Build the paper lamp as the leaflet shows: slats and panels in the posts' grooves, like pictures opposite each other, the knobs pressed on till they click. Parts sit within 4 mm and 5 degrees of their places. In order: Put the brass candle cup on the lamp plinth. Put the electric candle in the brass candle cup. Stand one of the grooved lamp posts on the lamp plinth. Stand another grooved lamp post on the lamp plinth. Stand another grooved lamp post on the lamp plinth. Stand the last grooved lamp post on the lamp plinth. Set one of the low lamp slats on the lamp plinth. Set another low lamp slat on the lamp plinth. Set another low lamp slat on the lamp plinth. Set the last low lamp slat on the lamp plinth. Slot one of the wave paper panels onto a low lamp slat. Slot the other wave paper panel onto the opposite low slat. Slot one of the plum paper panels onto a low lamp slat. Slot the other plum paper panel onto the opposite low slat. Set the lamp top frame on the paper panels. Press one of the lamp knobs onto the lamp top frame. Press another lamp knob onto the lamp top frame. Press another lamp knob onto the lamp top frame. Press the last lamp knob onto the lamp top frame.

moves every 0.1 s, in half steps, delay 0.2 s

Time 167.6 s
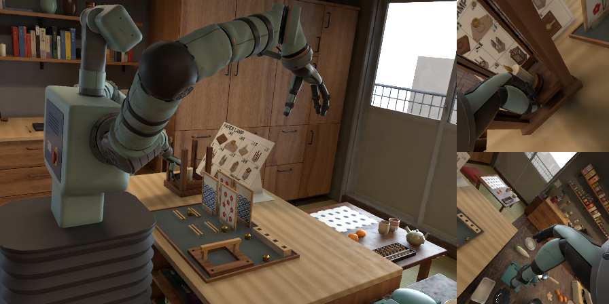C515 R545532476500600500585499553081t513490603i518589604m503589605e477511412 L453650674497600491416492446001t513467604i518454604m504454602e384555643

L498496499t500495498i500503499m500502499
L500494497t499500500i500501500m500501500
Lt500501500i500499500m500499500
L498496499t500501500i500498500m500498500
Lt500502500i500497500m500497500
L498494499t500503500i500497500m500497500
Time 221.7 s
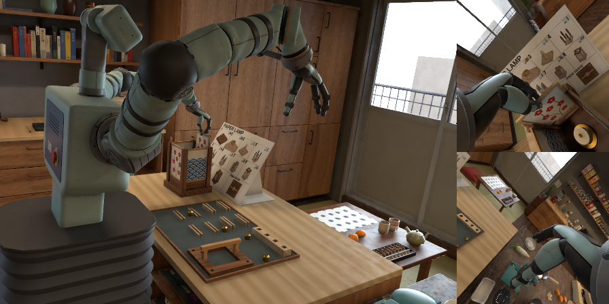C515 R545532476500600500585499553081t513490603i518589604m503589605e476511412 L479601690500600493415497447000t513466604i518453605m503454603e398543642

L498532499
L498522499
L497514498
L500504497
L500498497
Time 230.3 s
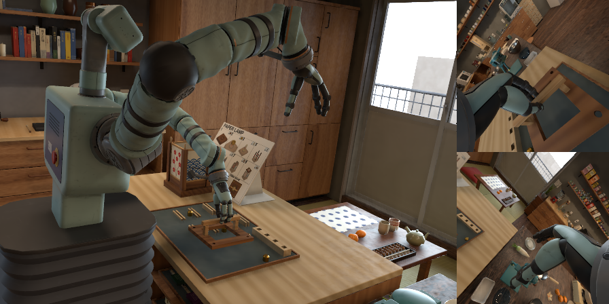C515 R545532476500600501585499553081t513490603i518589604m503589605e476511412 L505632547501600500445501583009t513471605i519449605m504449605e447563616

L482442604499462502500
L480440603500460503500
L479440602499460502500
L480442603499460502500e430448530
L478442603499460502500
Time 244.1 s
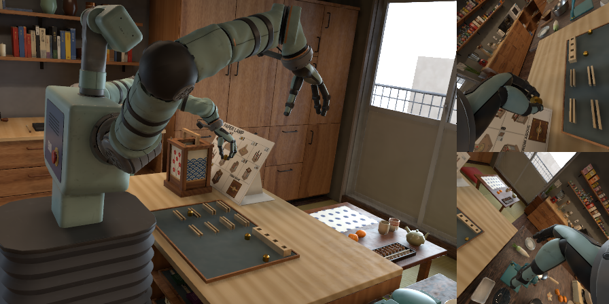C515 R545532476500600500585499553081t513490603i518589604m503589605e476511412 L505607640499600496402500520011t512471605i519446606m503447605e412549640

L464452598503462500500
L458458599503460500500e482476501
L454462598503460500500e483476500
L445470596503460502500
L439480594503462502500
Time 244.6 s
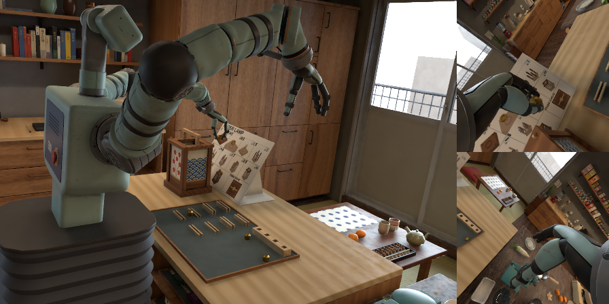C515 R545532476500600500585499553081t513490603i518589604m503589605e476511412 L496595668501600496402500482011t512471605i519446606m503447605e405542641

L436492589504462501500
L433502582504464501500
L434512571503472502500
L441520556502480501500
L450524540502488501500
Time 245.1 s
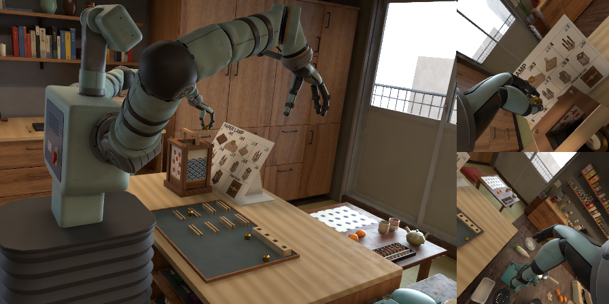C515 R545532476500600500585499553081t513490603i518589604m503589605e476511412 L480593693500600499414500449011t512471605i519446606m503447605e400541642

L460522527502494501500e489508502
L475518516503496500500e494506501
L488514506e499508502
L494508501e502506501
L497504498e503500500
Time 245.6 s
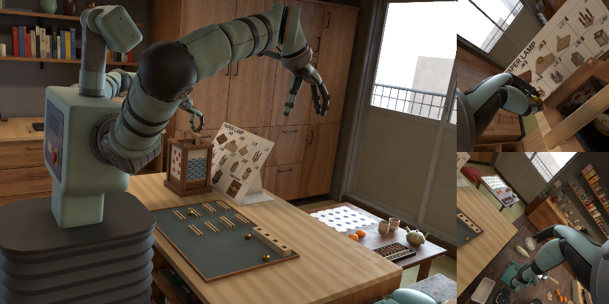C515 R545532476500600500585499553081t513490603i518589604m503589605e476511412 L470599703500600500419500441011t512471605i519446606m503447605e396544642

Le503500500
hold
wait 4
L500498497
L501496496
L498496496
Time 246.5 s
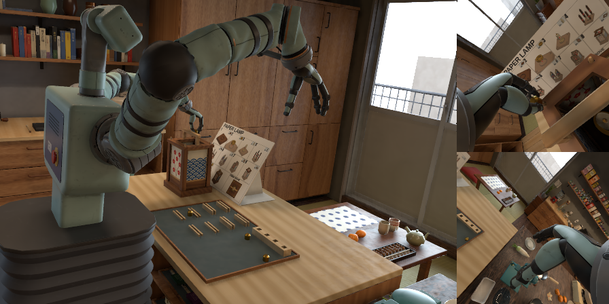C515 R545532476500600500585499553081t513490603i518589604m503589605e476511412 L470600703500600500419500441011t512471605i519446606m503447605e396544643

hold
hold
L498498499
L500500497
L498500496
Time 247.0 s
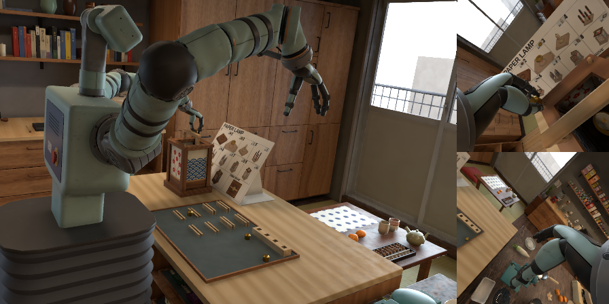C515 R545532476500600500585499553081t513490603i518589604m503589605e476511412 L470601703500600500419500442011t512471605i519446606m503447605e396544643

hold
L497500498
L497502498
L500504497
L500506497
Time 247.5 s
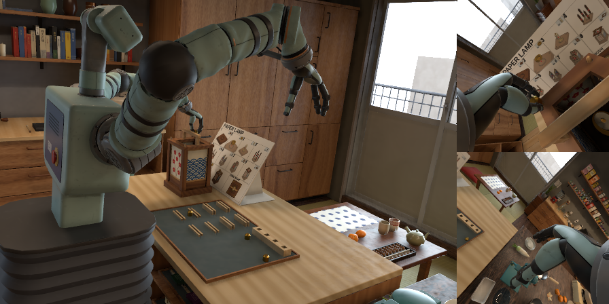C515 R545532476500600500585499553081t513490603i518589604m503589605e476511412 L470602702500600500419500442011t512471605i519446606m503447605e396544643

L498506499
L498506499
L498504499
L500504497
L500502497
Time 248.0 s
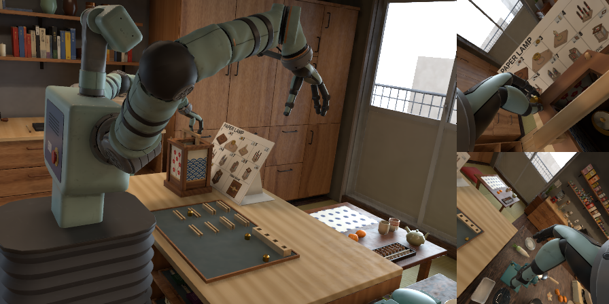C515 R545532476500600500585499553081t513490603i518589604m503589605e476511412 L470604702500600500419500441011t512471605i519446606m503447605e396545643

L497502498
hold
L498502499
hold
hold
L498498499t500490497i499505498m501504498
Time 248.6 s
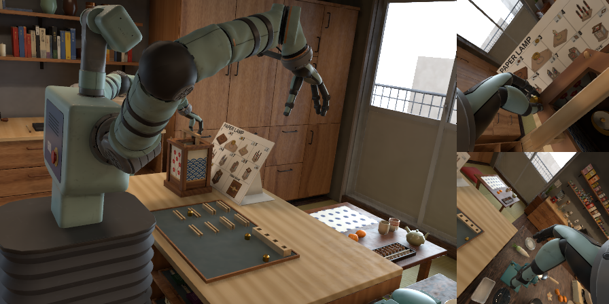C515 R545532476500600500585499553081t513490603i518589604m503589605e476511412 L470605702500600500419500441011t512471605i519447606m503447605e396546643

Lt500497499i500502499m500502499
L498498499t500501500i500499500m500499500
Lt500501500i500499500m500499500
Lt500502500i500498500m500498500
L498494499t500502500i500498500m500497500
L498482499t500507499i500494500m500494500
L501468496t500512499i499490500m500489500
L511464486t500510499i499493500m501492500
L525468474500502500500i499498500m501497500
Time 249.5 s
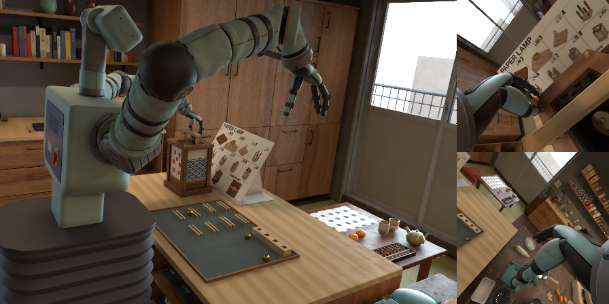C515 R545532476500600500585499553081t513490603i518589604m503589605e476511412 L470604702500600500419500442019t512475605i519443606m502443605e396545643

L544476455499508502500
L560484437500514500500t501500500
L570494423500522500500
L573502412500532500500e530498497
L570508407498536499500e528500496
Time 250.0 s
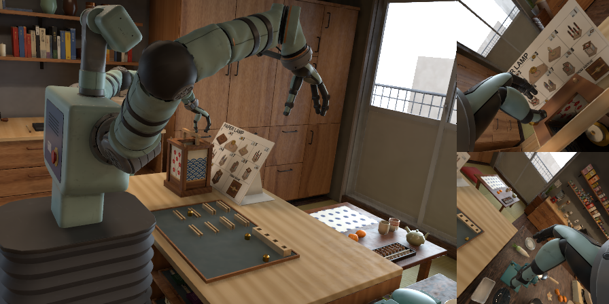C515 R545532476500600500585499553081t513490603i518589604m503589605e476511412 L479597693500600500416500446035t512485604i518437606m503437605e398541642

L565514404498538499500e531506496
L560524400500538500500
L557526400500536500500
L553528400498536499500
L547532400498536499500
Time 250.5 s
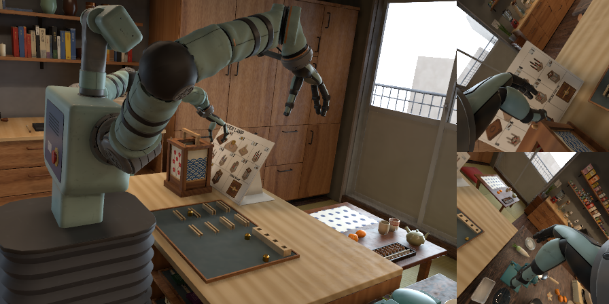C515 R545532476500600500585499553081t513490603i518589604m503589605e476511412 L499602664499600501402499480034t513484604i518437606m503437605e408543640

L546536399500536500500e543522490
L541538398500536500500e547524488
L540538397498534499500e546526485
L537540398498534499500
L532542397500534500500
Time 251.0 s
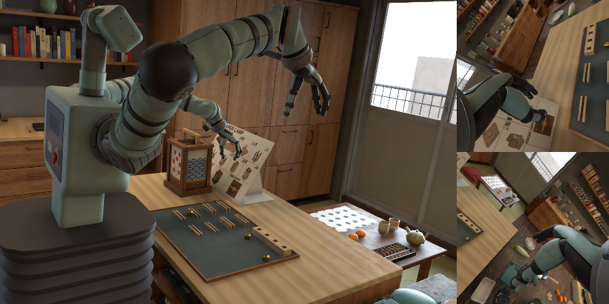C515 R545532476500600500585499553081t513490603i518589604m503589605e476511412 L510611638499600501401499512034t513484604i518437606m503437605e417548638

L531544396500534500500
L531542396498534499500
L530544397498532499500
L527544398498532499500
L525546396500532500500e556542452
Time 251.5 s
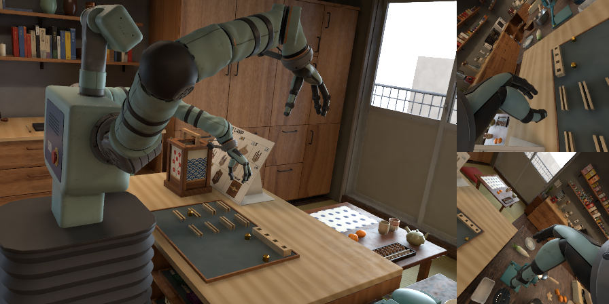C515 R545532476500600500585499553081t513490603i518589604m503589605e476511412 L519624609499600501410499543034t513484604i518437606m503437605e430558631

L526546399500528500500e555538446
L524546405498522499500e549542444
L520546417500514497500
L516546432501506498500
L512544451
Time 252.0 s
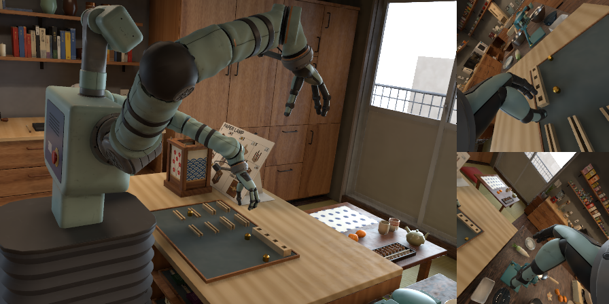C515 R545532476500600500585499553081t513490603i518589604m503589605e476511412 L526637581499600500425499566034t513484604i518437606m503437605e445570617

L506542469
L501534486
L498522496
L497512500
L497504500
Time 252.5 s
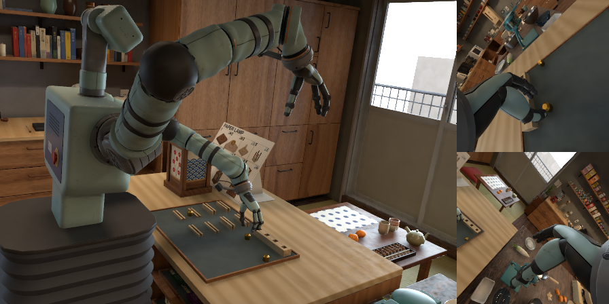C515 R545532476500600500585499553081t513490603i518589604m503589605e476511412 L529650569499600500427499568034t513484604i518437606m503437605e450578607

hold
hold
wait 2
L496496502
L496496505
hold
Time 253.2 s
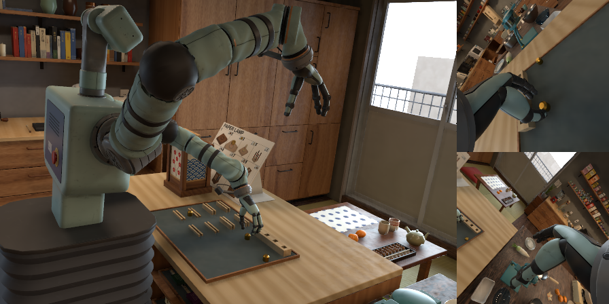C515 R545532476500600500585499553081t513490603i518589604m503589605e476511412 L529652569499600500427499568034t513484604i518437606m503437605e450580606

hold
hold
L496514499498500499500t500499500i500502500
L494528498t500493499i500505499m500502500
L494528501t500499500i500502500m500501500
L496520502t500493499i500505499m500503500
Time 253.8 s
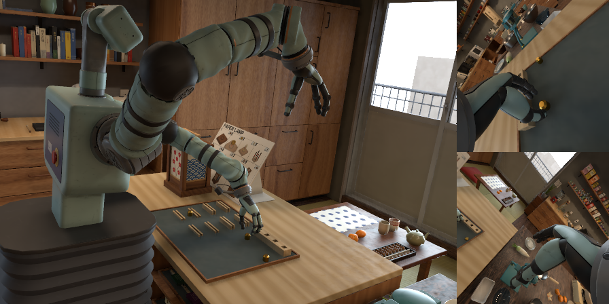C515 R545532476500600500585499553081t513490603i518589604m503589605e476511412 L529653569499600500427500568034t513484604i518438606m503437605e449581605

L497510500t500502500i500499500m500501500
hold
hold
hold
Lt500495501i500504501m500505501
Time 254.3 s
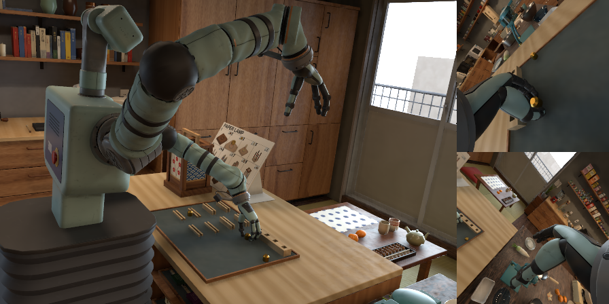C515 R545532476500600500585499553081t513490603i518589604m503589605e476511412 L529659569500600500427500568028t513481604i518441605m503439605e449585603

Lt500494501i501504501m500505500
Lt500493500i501504500m500506499
Lt500492500i501507499m500507498
Lt501491500i500507499m500506499
Lt501492499m500506499
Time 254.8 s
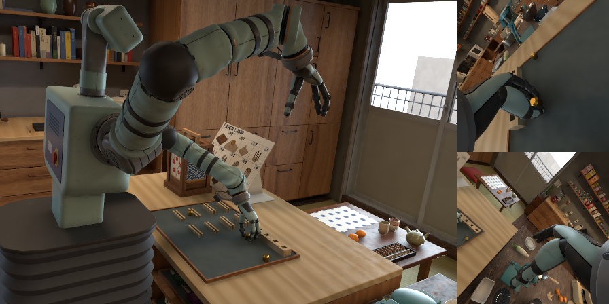C515 R545532476500600500585499553081t513490603i518589604m503589605e476511412 L529659569500600500427500568019t513476605i519444606m503445605e449585603

Lt501489498i499506499m500506499
Lt501487497i498507498m500506498
Lt500487497
Lt499486496i499506498
Lt498486496
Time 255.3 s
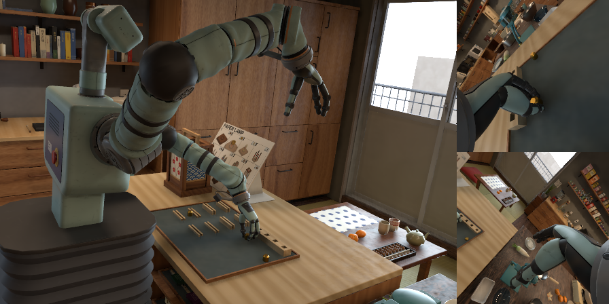C515 R545532476500600500585499553081t513490603i518589604m503589605e476511412 L529659569500600500427500568011t513473605i518448606m503448605e449585603

hold
L497494500
L495476504
L492456511
L482438531e485454546
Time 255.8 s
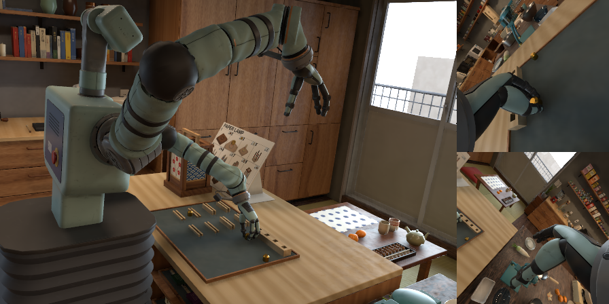C515 R545532476500600500585499553081t513490603i518589604m503589605e476511412 L529658569499600500427500568011t511472605i518448605m503448605e449585603

L470430553498498499500e473446562
L460424570497492500500
L451424578498488503500
L446426579496486505500
L443428580495484504500
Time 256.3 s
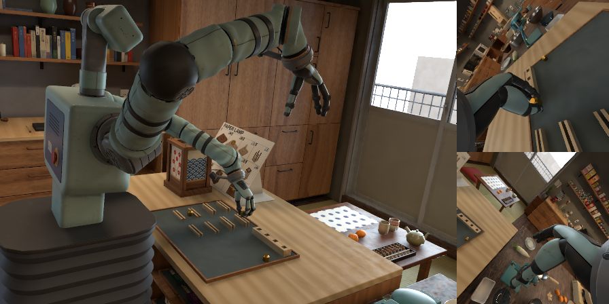C515 R545532476500600501585499553081t513490603i518589604m503589605e476511412 L521638584500600499423500564011t511472605i518448605m503447605e440569622

L440430580496480502500
L436430579498480503500e425442546
L433434580498478503500e424442538
L431436578498476503500
L428438579499476502500
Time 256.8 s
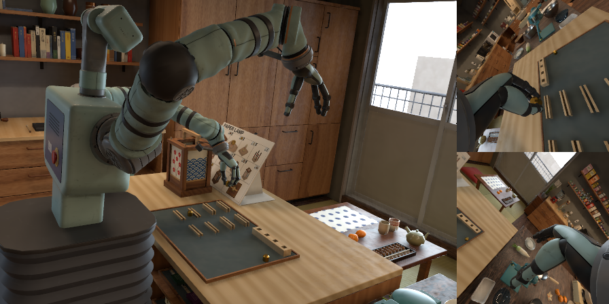C515 R545532476500600501585499553081t513490603i518589604m503589605e476511412 L507622604499600497414500550011t511472605i518448605m503447605e424557635

L427444580499476502500
L424448581499474502500
L423450580500472503500
L422456581500470503500e420466497
L422460584502468501500e423470492
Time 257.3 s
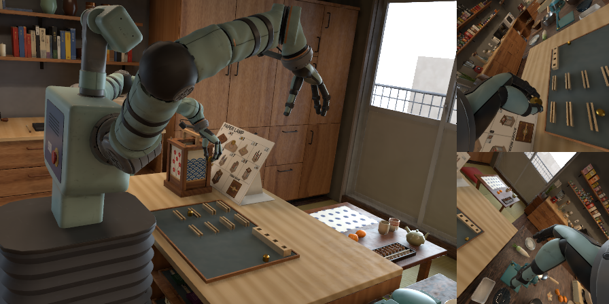C515 R545532476500600500585499553081t513490603i518589604m503589605e476511412 L489607627499600496404500528011t511472605i518449605m503447605e399545642

L421464586502468501500e424474488
L421470586502468501500e431482486
L424478588503466500500e438484483
L424484588504464501500
L427488588503464502500
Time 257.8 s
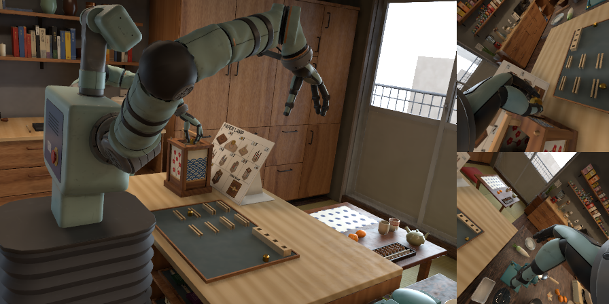C515 R545532476500600500585499553081t513490603i518589604m503589605e477511412 L466597654500600497400500494011t511472605i518449605m503447605e374536640

L430494587503466502500
L438500579503472502500
L448506569503482502500
L458508556503490502500
L468508543503494500500
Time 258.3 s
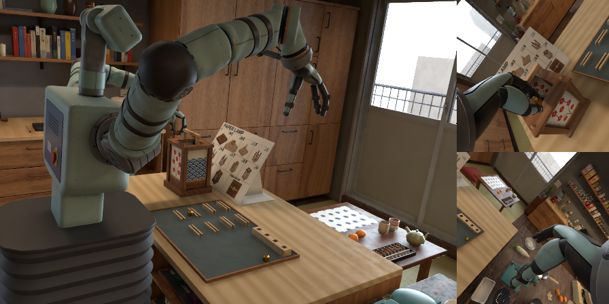C515 R545532476500600500585499553081t513490603i518589604m503589605e477511412 L451597675500600499405499468011t511472605i518449605m503447605e366535637

L480508527
L489508514
L495506506
L497502500
hold
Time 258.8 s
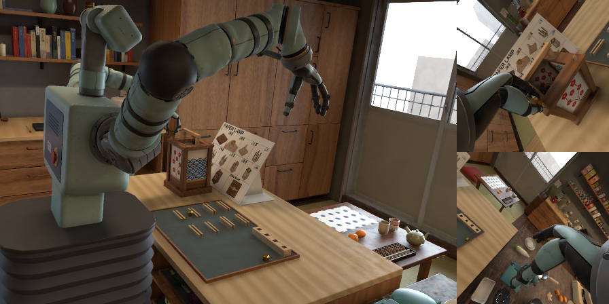C515 R545532476500600500585499553081t513490603i518589604m503589605e477511412 L445600685500600500406500465011t511472605i518449605m503447605e365537637

hold
L500496497
hold
L500498497
hold
L499500494
L499500494
L498500496
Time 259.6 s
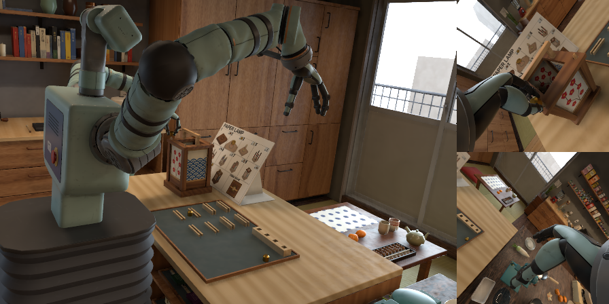C515 R545532476500600500585499553081t513490603i518589604m503589605e477511412 L445601685500600500406500465011t511472605i518449605m503447605e365537638

L498502496
L500504497
L498506499
L498506499
L498506499
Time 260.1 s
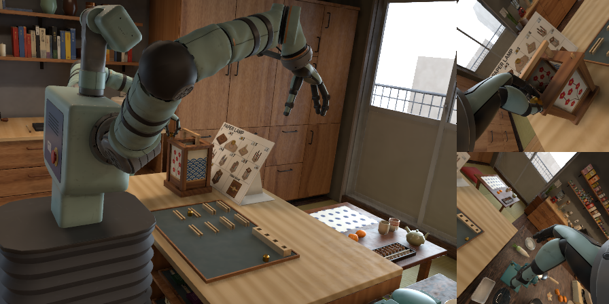C515 R545532476500600500585499553081t513490603i518589604m503589605e477511412 L445602684500600500406500465011t511472605i518449605m503447605e365537638

L498506499
L500504497
L500502497
L500502497
L498502499
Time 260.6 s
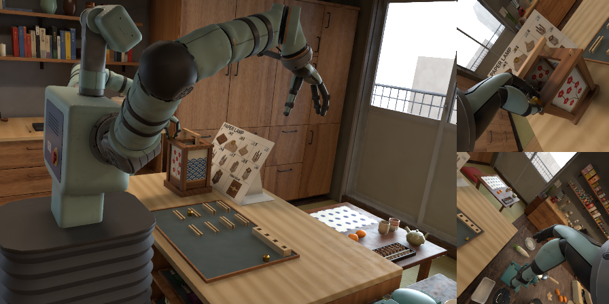C515 R545532476500600500585499553081t513490603i518589604m503589605e477511412 L445604684500600500406500465011t511472605i518449605m503447605e366538638

L498502499500500503500
hold
L498500499500500500500
hold
hold
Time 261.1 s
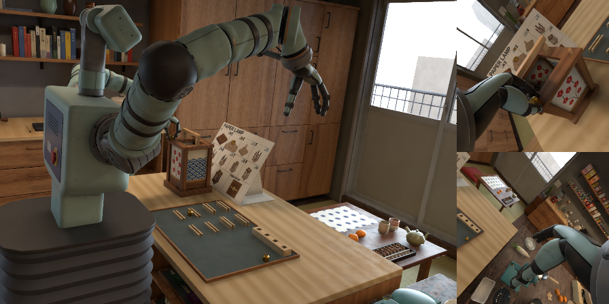C515 R545532476500600500585499553081t513490603i518589604m503589605e477511412 L445605684499600500406499465011t511472605i518449605m503447605e366538638

L498498499t500493498i500503499m500503499
Lt500501500i500501500m500501500
Li500499500m500499500
Lt500501500i500498500m500498500
L497496498t500501500i500497500m500497500
L497494498t500502500i500497500m500497500
L500480497t501509499i500491500m500491500
L501468496t502509499i499491500m501491500
L506464485i499495500m501494500
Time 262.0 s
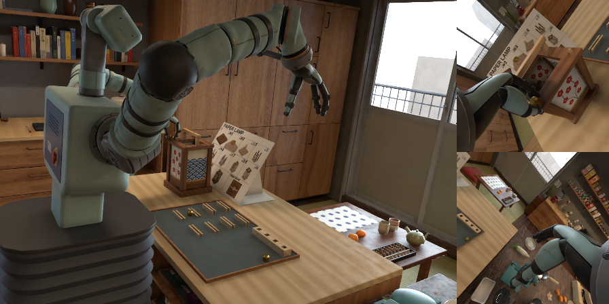C515 R545532476500600500585499553081t513490603i518589604m503589605e477511412 L445604684499600500406499465018t510475606i518445605m502444605e366538638

L516468469m501500500
L532474447498500499500t501501500
L547480428
L559486414496502499500
L568492406494504498500t500499500e528492509
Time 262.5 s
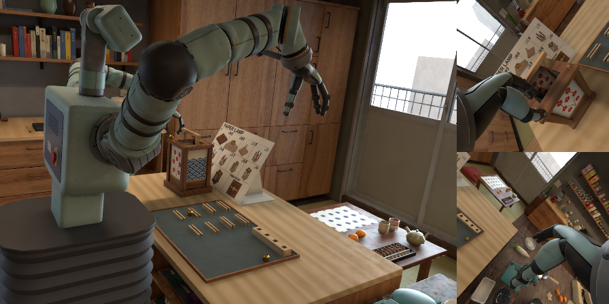C515 R545532476500600500585499553081t513490603i518589604m503589605e477511412 L449597677499600500406499465032t512483605i518439606m503438605e364536637

L572500404492502497500
L572508407492502497500
L573514410492502497500
L573518410494502495500
L573522410494502495500
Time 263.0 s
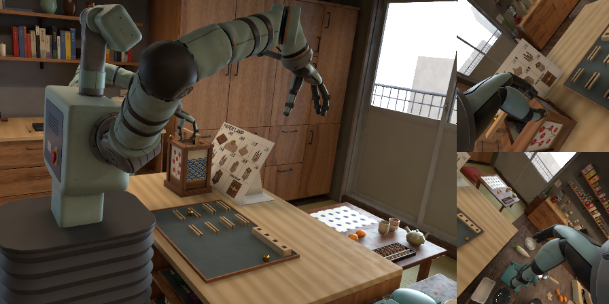C515 R545532476500600500585500553081t513490603i518589604m503589605e477510412 L467597652500600495406499466031t513483605i518439606m504438605e373535639

L573526412494502498500e582516511
L573530412495502496500e585516506
L573532412495502496500
L570532413495502496500
L569534414495500496500
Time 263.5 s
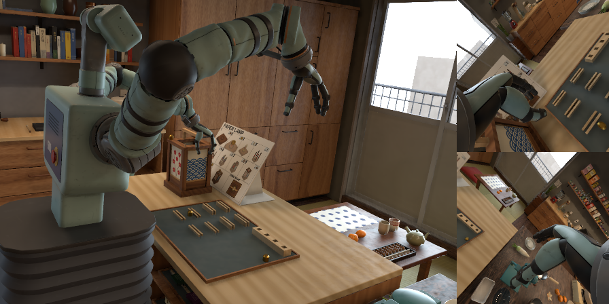C515 R545532476500600500585499553081t513490603i518589604m503589605e477511412 L487604627502599490405499468031t513483605i518439606m504439605e394539642

L568536413495500496500
L568538413495502496500
L565540414495502496500e588540466
L563540412495500496500e587540458
L564538411495500496500e584544451
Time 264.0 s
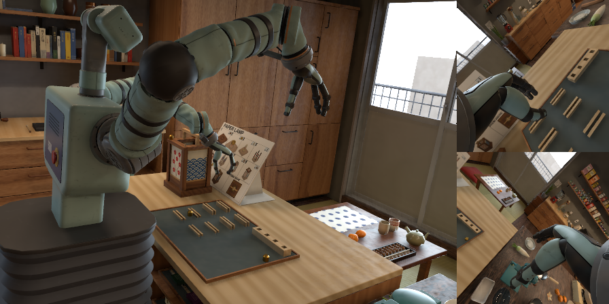C515 R545532476500600500585499553081t513490603i518589604m503589605e476511412 L506615601504599485405499469031t513483605i518439606m504439605e420549637

L562540411495502496500e579548444
L558540409e572548437
L557538408498500496500e568546429
L554540408495500496500e562546424
L552540407495500496500e557546418
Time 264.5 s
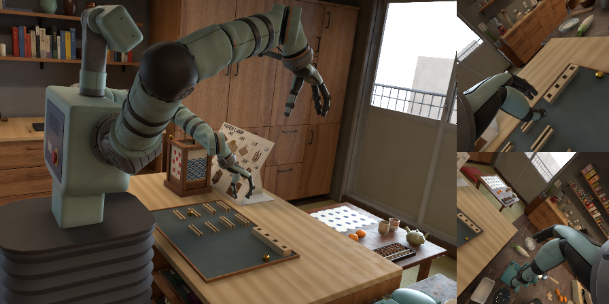C515 R545532476500600500585499553081t513490603i518589604m503589605e476511412 L523626576505598481404499471031t513483605i518439606m504439605e442560621

L550540407e550546410
L546542409498500496500e541544406
L538540419e532540407
L530538430e523536412
L520538447500500497500e514532425
